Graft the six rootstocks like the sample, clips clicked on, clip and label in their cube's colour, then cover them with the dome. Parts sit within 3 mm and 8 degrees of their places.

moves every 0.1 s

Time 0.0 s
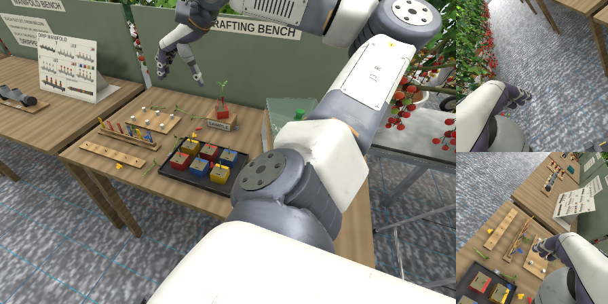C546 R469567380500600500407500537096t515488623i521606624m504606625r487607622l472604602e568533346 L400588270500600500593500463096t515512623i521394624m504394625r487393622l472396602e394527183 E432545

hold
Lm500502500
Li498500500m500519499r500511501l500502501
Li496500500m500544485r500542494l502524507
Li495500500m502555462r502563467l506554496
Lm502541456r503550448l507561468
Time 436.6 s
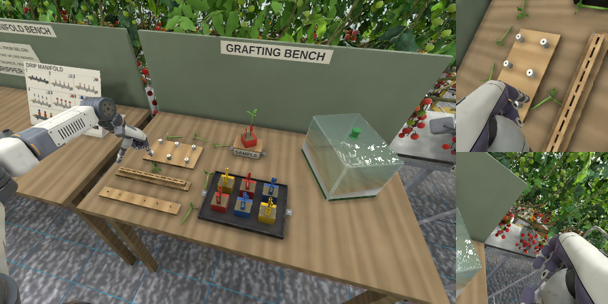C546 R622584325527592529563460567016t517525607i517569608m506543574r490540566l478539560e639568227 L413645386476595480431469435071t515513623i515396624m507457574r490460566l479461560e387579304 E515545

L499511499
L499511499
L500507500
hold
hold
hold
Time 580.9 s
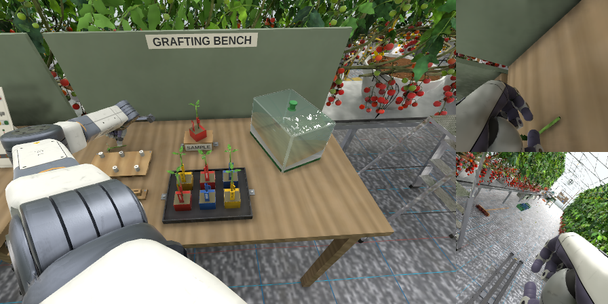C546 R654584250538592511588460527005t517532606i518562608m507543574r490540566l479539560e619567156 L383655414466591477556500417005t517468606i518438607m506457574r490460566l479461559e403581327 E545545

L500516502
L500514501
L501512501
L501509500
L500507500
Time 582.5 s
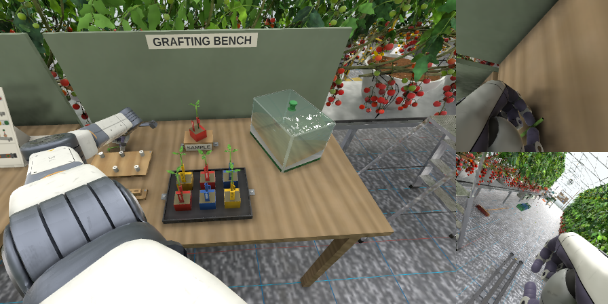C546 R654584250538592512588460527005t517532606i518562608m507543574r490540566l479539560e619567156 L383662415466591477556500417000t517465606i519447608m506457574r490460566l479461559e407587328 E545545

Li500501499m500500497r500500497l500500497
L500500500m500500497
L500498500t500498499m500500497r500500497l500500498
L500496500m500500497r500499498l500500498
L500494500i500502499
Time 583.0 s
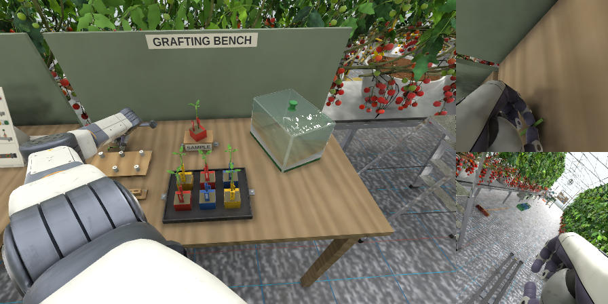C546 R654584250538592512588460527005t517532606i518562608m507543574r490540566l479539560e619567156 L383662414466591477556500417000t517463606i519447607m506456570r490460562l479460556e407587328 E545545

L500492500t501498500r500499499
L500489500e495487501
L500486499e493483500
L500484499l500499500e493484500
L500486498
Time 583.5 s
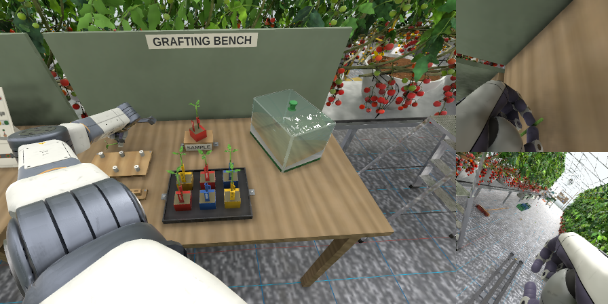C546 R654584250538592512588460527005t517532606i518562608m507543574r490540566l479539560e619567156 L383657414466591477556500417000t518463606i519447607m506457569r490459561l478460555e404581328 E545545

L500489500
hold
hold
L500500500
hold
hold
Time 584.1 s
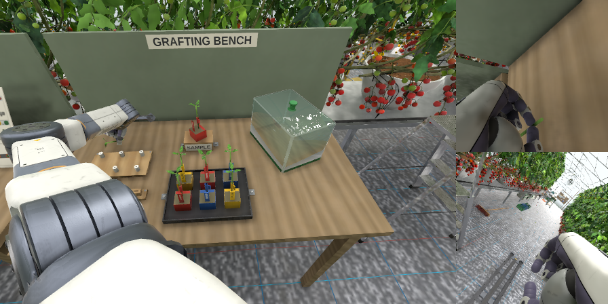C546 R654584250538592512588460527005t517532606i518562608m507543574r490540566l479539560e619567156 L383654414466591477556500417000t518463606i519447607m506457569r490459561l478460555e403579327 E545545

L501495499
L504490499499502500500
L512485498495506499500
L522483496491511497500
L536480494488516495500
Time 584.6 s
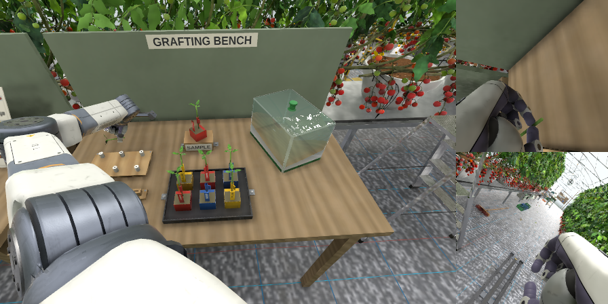C546 R654584250538592512588460527005t517532606i518562608m507543574r490540566l479539560e619567156 L387649413465590474550495414000t518463606i519447607m506457569r490459561l478460555e401575327 E545545

L548479493487520495500
L556479490486523494500
L558480488486526494500
L560481485487528494500
L559482483488529495500e499495500
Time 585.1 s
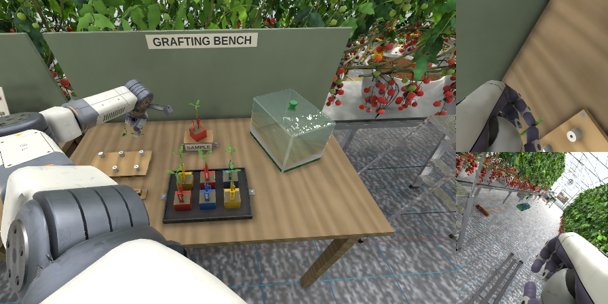C546 R654584250538592511588460527005t517532606i518562608m507543574r490540566l479539560e619567156 L409640409462587469517474405000t518463606i519447607m506457569r490459561l478460555e400573326 E545545

L558482482489530495500
L555482481489530495500
L551483481491531495500
L546485481492531496500
L540486481493531496500
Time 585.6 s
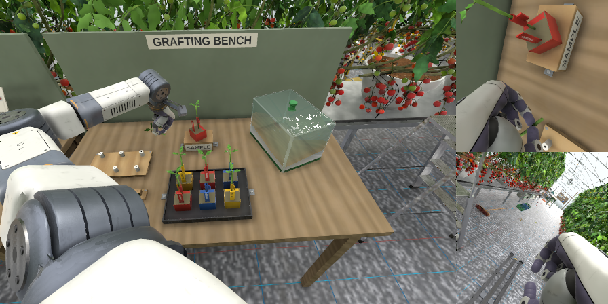C546 R654584250538592511588460527005t517532606i518562608m507543574r490540566l479539560e619567156 L438631399453586477464458417000t518463606i519447607m506457569r490459561l478460555e400572326 E545545

L533487481494530497500
L525489483496528497500
L519492486497524498500
L513495490498518498500
L508497495498512499500
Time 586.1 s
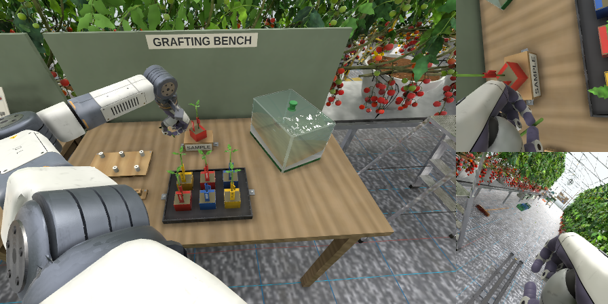C546 R654584250538592512588460527005t517532606i518562608m507543574r490540566l479539560e619567156 L449626392450586493431455443000t518463606i519447607m506457569r490459561l478460555e399573326 E545545

L504498498499506499500
L502499499
hold
hold
hold
R500498500 L500499500e500494501
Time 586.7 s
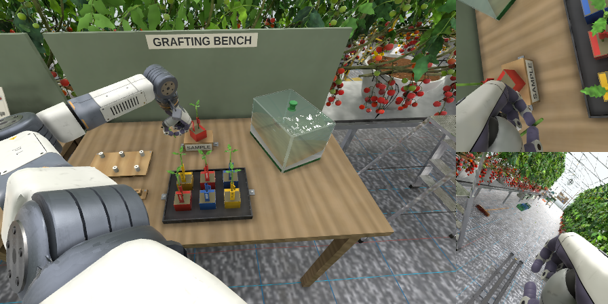C546 R654584250538592512588460527005t517532606i518562608m507543574r490540566l479539560e619567156 L451625392450587495428455447000t518463606i519447607m506457569r490459561l478460555e399574325 E545545

R500493500e500493500 L500494500e500489501
R500487500e500486500 L500487500e500483501
R500480500e500480500 L500479500e500480501
R500474500e501478501 L500473500e501478501
R500472500e500477501 L500472500e501478501
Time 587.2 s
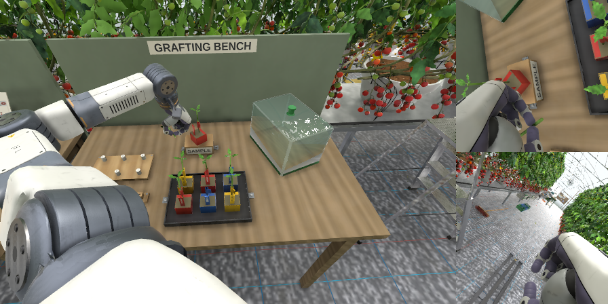C546 R654583250538592512588460527005t517532606i518562608m507543574r490540566l479539560e619567156 L451624392450587495428455447000t518463606i519447607m506457569r490459561l478460555e399572326 E545545

R500473500e500476500 L500474500e501476500
R500475500e500475500 L500475500e500475500
R500475500e500475500 L500475500e500475501
R500478500e500478500 L500478500t499498499i500502500e500478501
R500480500e500480500 L500481500e500480500
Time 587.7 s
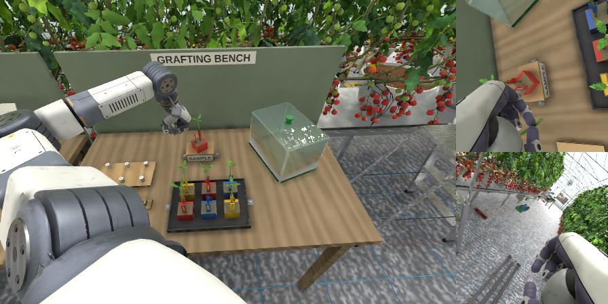C546 R654582250538592512588460527005t517532606i518562608m507543574r490540566l479539560e620566156 L451623392450587495428455447000t517463606i519447607m506457569r490459561l478460555e399572326 E545545

R500480500e500480500 L500480500e501479500
R500477500e500477500 L500477500e500477500
R500478500e500477500 L500477500e500477500
R500479500e500478499 L500479500e500478500
R500480500e500478499 L500480500e500478500
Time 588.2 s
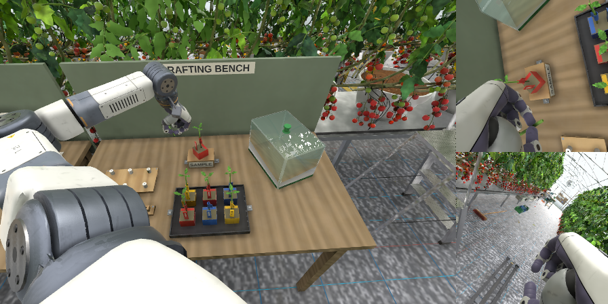C546 R654583250538592511588460527005t517532606i518562608m507543574r490540566l479539560e619567156 L451624392450587495428455447000t516463606i519448608m506457569r490459561l478460555e399572326 E545545

R500481500e499479499 L500482500e500478500
R500487500e499483498 L500488500e500481500
R500495500 Le500490500
hold
hold
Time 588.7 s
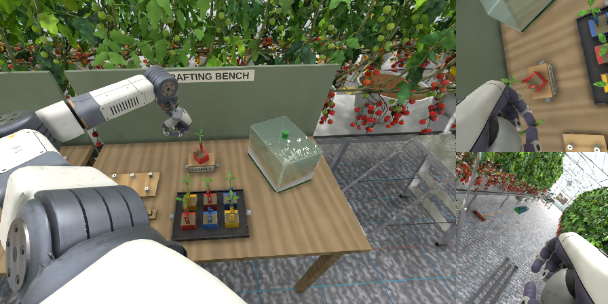C545 R654585250538592511588460527005t517532606i518562608m507543574r490540566l479539560e619567156 L451626392450586495428455447000t516463606i519448608m506457569r490459561l478460555e399572326 E545545

hold
Lt501497499
L500499500
B503498504
B508493512
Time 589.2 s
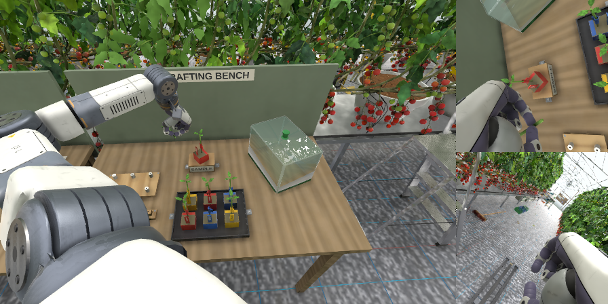C545 R654584250538592512588460527005t517532606i518562608m507543574r490540566l479539560e620567156 L451626392450587495428455447000t517462606i519447608m506457569r490459561l478460555e399572326 E545545

B514487523
B521481534
B527474544
B532468553
B536461561
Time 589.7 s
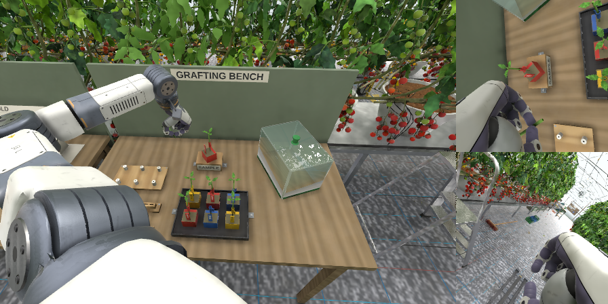C546 R654584250538592511588460527005t517532606i518562608m507543574r490540566l479539560e624567159 L451626392450587495428455447000t517462606i519447608m506457569r490459561l478460555e400572323 E545545

B538455566
B540449573
Lt501498499i501503498 B540445577
B538441578
B535437580
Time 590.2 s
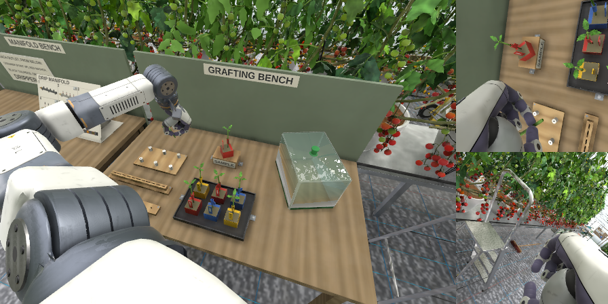C546 R654584250538592511588460527005t517532606i518562608m507543574r490540566l479539560e625567159 L451625392450587495428456447000t517462606i519448608m506457569r490459561l478460555e400573322 E545545

B530435579
B525436577
B521438574
B516443568
L499501502 B512448562
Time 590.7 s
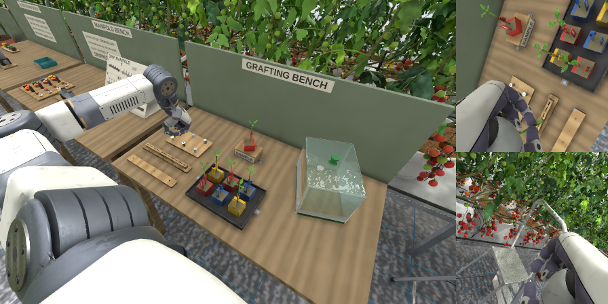C545 R654584250538592512588460527005t517532606i518562608m507543574r490540566l479539560e619567156 L450625392450587495428456447000t517462606i520448608m506457569r490459561l478460555e399573326 E545545

B508455553
B504463544
B502470536
B502479526
B501488515
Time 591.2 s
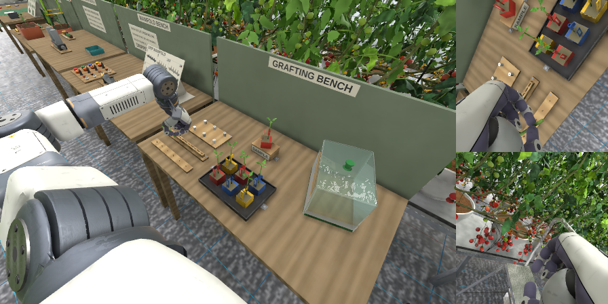C545 R654584250538592512588460527005t517532606i518562608m507543574r490540566l479539560e619567157 L451625392450587495428456447000t517462606i520448608m506457569r490459561l478460555e399573326 E545545

hold
hold
hold
hold
hold
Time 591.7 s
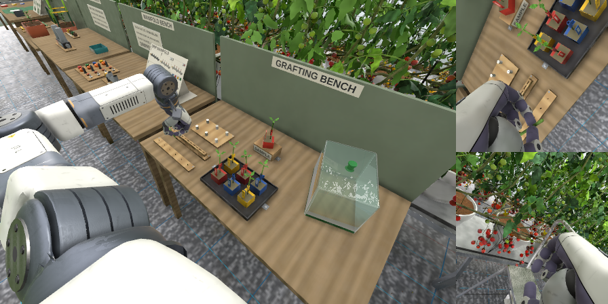C546 R654584250538592511588460527005t517532606i518562608m507543574r490540566l479539560e620567155 L451626392450587495428455447000t517462606i520448608m506457569r490459561l478460555e400572325 E545545

hold
hold
hold
hold
L505494492501503499500
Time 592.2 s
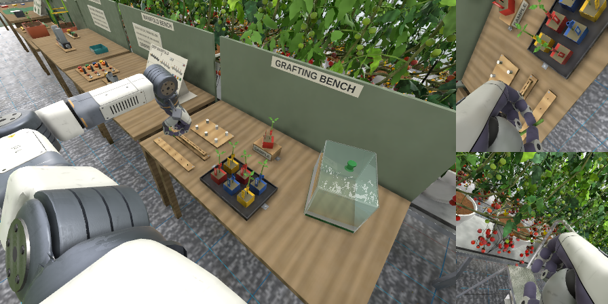C546 R654584250538592512588460527005t517532606i518562608m507543574r490540566l479539560e619567156 L451626392450587495428455447000t517462606i520448608m506457569r490459561l478460555e399572325 E545545

L512489481501507497500
L523491466503513494500
L531499455503518493500
L538509450504521492500e491521478
L543517449504522491500e494516482
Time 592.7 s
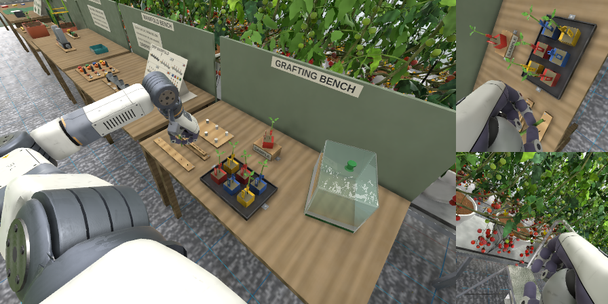C546 R654584250538592512588460527005t517532606i518562608m507543574r490540566l479539560e619567156 L460623379457590507416463460000t517462606i520448608m506457569r490459561l478460555e396581318 E545545

L546524451504521491500e495512486
L547528454503520491500e498508493
L547531457503520491500e501503500
L546534460504520491500
L547537462504520491500
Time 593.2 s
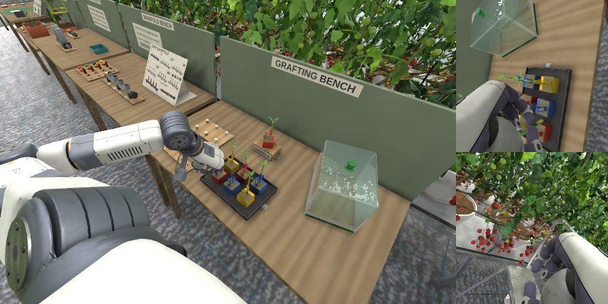C546 R654584250538592511588460527005t517532606i518562608m507543574r490540566l479539560e619567156 L483635357475594525403477490000t517462606i520448608m506457569r490459561l478460555e396584316 E545545

L547540465503520491500e515506518
L546543468503520491500e520522513
L546545471504520491500e523542501
L546548474504519491500
L545550477504520491500
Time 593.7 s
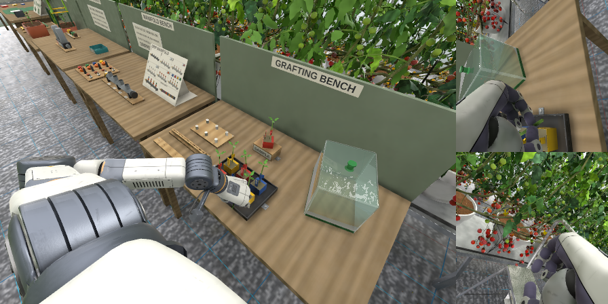C546 R654584250538592511588460527005t517532606i518562608m507543574r490540566l479539560e619567156 L508657341501593536403492524000t517462606i520448608m506457569r490459561l478460555e405597319 E545545

L543553481504520492500
L541555485504520492500
L538556490504520492500
L533556494504519492500
L524551498503515493500e530514510
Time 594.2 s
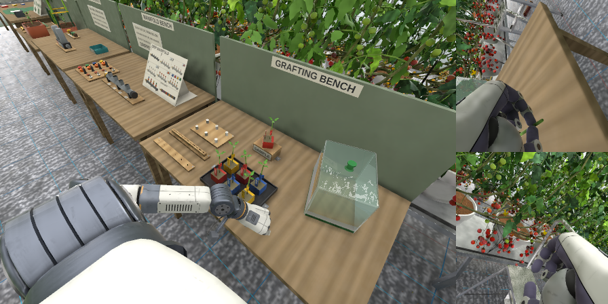C546 R654584250538592511588460527005t517532606i518562608m507543574r490540566l479539560e619567156 L528682334525589538416501554000t517462606i520448608m506457569r490459561l478460555e420613319 E545545

L516543501502511495500e525510509
L508532503501506497500e518507505
L504523502501503499500
L501512501
hold
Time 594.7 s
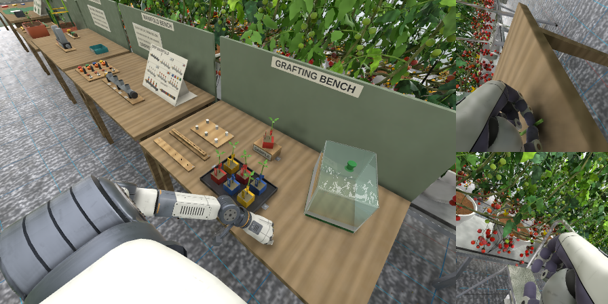C546 R654584250538592511588460527005t517532606i518562608m507543574r490540566l479539560e619567156 L533697334533587537422504562000t517462606i520448608m506457569r490459561l478460555e429617321 E545545

hold
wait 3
L499500500
hold
hold
hold
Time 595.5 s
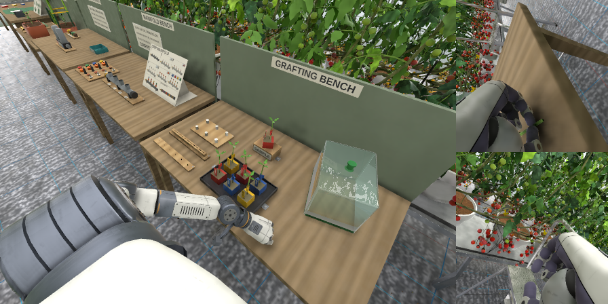C546 R654584250538592512588460527005t517532606i518562608m507543574r490540566l479539560e619567156 L533697334533587537422503562000t517462606i520448608m506457569r490459561l478460555e429617321 E545545

Lt501499500i500501500
Lt501500500i500501500
Lt500502500i500498500
Lt500504500i500496500
Lt500509499i499488499m500500501r500500501l500500501
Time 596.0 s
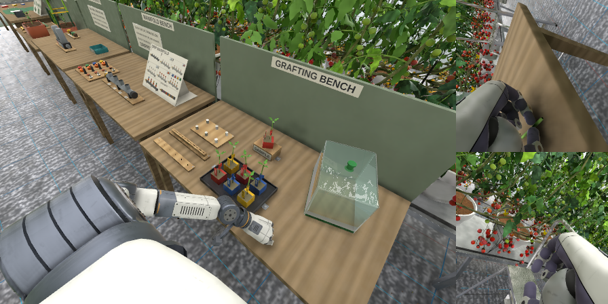C546 R654584250538592512588460527005t517532606i518562608m507543574r490540566l479539560e619567156 L533697334533587537422503562000t518464606i520446608m506457569r490459561l478460555e429617321 E545545

Lt500508502m500500503r500500502l500501502
Lt500504500i499493500m500500504r500501503l501502503
Li499498501m500500504r500501503l501501503
Lt500499499
Lr500500502
L500494500m500500501l500500501
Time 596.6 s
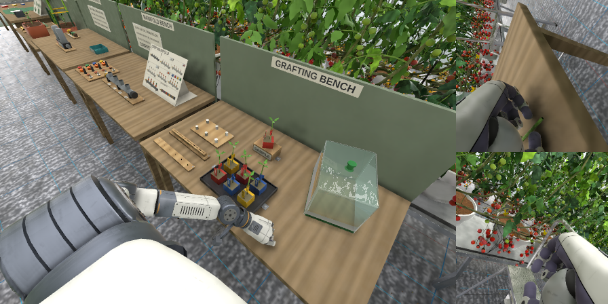C546 R654584250538592512588460527005t517532606i518562608m507543574r490540566l479539560e619567156 L533697334533587537422503562010t518471606i518435608m506457574r490460565l479461559e429617321 E545545

L500482500
L500468500
L500456500
L500456498493497502500
L502464496483493507500
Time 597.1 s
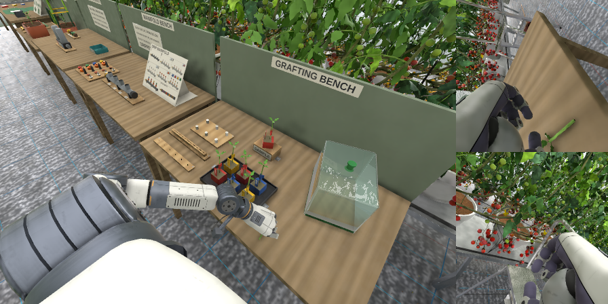C546 R654584250538592512588460527005t517532606i518562608m507543574r490540566l479539560e619567156 L533681334531589533420505560010t518470606i518435608m506457574r490460566l479461559e424612324 E545545

L505476491473488512500
L507485486469485516500
L507491481469483519500
L506494479471483521500
L505497479473482523500
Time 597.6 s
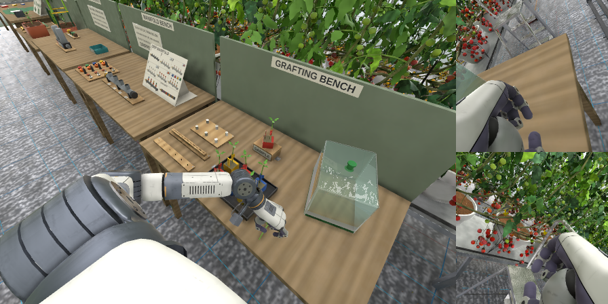C546 R654584250538592511588460527005t517532606i518562608m507543574r490540566l479539560e619567156 L534675324500600490406503535010t518470606i518435608m506457574r490460566l479461559e432614327 E545545

L504500482475481525500
L503502485477480527500
L503504488480479529500
L502505490484478531500
L501506492488477533500
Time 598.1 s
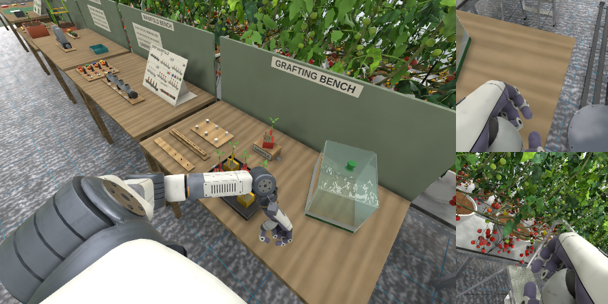C546 R654584250538592511588460527005t517532606i518562608m507543574r490540566l479539560e619567156 L534676316466581452407465505010t518470606i518435608m506457574r490460566l479461559e446618328 E545545

L500506493492476533500
L500507495496476533500
L500507497499475532500
L500507501503474532500
L499507503507474532500
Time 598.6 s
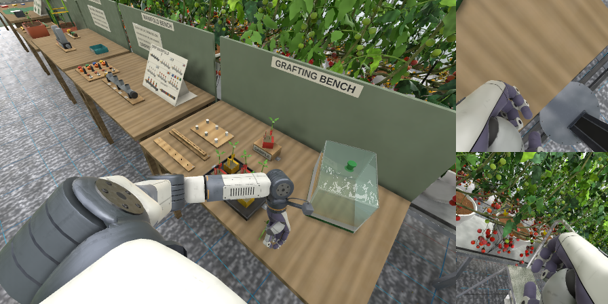C546 R654584250538592511588460527005t517532606i518562608m507543574r490540566l479539560e619567156 L534678314454557432442422474010t518470606i518435608m506457574r490460566l479461559e459620329 E545545

L499507505511474531500
L499506506515474530500
L499505508518473528500
L499505510520474525500
L498505512522474523500e519496502
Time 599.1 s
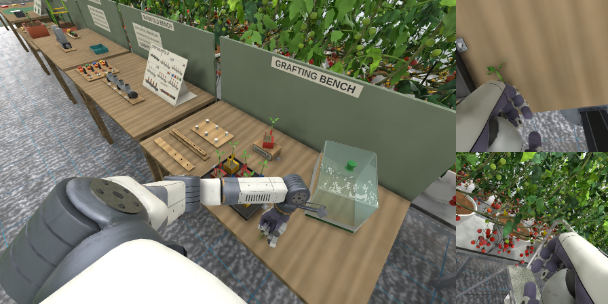C546 R654584250538592511588460527005t517532606i518562608m507543574r490540566l479539560e619567156 L533681317460555427500420439010t518470606i518435608m506457574r490460566l479461559e470621328 E545545

L498504514525475521500e519488510
L498503517527475519500e520482516
L499503520529476517500e522479517
L498503522530476515500e523478515
L499502521531477513500e524479512
